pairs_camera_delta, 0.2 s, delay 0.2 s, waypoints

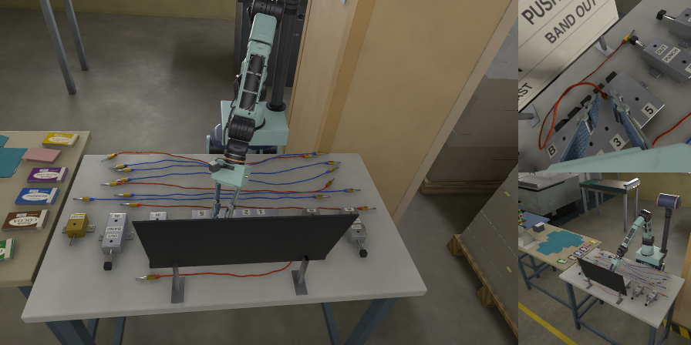R -115 146 1005, -23 96 13, -92 -26 29, 24. Base. Camera 1809, 9 -73 -68

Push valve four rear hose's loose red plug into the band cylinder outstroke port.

position x=+14 y=-49 z=-5 rotation rx=+0.7 ry=+0.4 rz=+0.3 | base forward=+0 left=+0 turn_left=+0.0
